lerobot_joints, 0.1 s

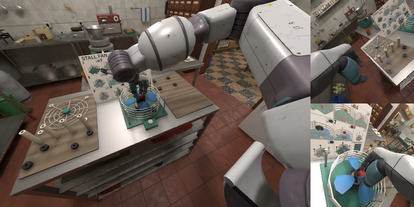R joints 145 45 -119 123 -110 96 -46, 662 -221 110, 0 1 -100, 54 -84 -1, 21, tips 21 37 153, 30 80 154, 6 77 154. L joints 89 85 -35 116 93 -74 9, 620 439 284, 1 -1 -100, -93 38 -1, 18, tips 21 -31 153, 23 -84 155, 9 -54 93. Torso joints 365. Base. Head -33 45. Camera 225 -44 497, 60 -39 -70, -54 -84 0
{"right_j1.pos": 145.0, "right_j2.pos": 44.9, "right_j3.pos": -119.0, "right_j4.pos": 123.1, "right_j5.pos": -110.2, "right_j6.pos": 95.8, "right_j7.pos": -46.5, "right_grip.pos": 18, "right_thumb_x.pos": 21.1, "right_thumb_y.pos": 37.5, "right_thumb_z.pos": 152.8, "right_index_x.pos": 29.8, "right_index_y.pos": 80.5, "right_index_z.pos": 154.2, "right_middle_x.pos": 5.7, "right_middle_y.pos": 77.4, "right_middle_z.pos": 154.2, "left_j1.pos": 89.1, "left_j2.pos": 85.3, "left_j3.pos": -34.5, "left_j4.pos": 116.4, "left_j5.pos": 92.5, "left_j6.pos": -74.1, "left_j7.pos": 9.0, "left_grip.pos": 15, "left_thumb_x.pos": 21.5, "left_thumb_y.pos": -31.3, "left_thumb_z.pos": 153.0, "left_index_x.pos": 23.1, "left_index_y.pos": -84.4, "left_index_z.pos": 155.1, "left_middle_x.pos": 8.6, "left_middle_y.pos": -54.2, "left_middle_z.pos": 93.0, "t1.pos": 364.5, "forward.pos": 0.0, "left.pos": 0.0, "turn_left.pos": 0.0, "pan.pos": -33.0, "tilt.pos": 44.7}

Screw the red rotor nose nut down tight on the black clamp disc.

{"right_j1.pos": 142.2, "right_j2.pos": 40.7, "right_j3.pos": -116.3, "right_j4.pos": 116.7, "right_j5.pos": -99.7, "right_j6.pos": 104.3, "right_j7.pos": -29.5, "right_grip.pos": 5, "right_thumb_x.pos": 24.1, "right_thumb_y.pos": 66.5, "right_thumb_z.pos": 142.8, "right_index_x.pos": 29.8, "right_index_y.pos": 61.5, "right_index_z.pos": 148.2, "right_middle_x.pos": 6.7, "right_middle_y.pos": 67.4, "right_middle_z.pos": 150.2, "left_j1.pos": 89.1, "left_j2.pos": 85.3, "left_j3.pos": -34.5, "left_j4.pos": 116.4, "left_j5.pos": 92.5, "left_j6.pos": -74.1, "left_j7.pos": 9.0, "left_grip.pos": 15, "left_thumb_x.pos": 21.6, "left_thumb_y.pos": -30.9, "left_thumb_z.pos": 153.1, "left_index_x.pos": 23.0, "left_index_y.pos": -84.7, "left_index_z.pos": 155.2, "left_middle_x.pos": 8.6, "left_middle_y.pos": -54.2, "left_middle_z.pos": 93.1, "t1.pos": 364.5, "forward.pos": 0.0, "left.pos": 0.0, "turn_left.pos": 0.0, "pan.pos": -33.0, "tilt.pos": 44.7}
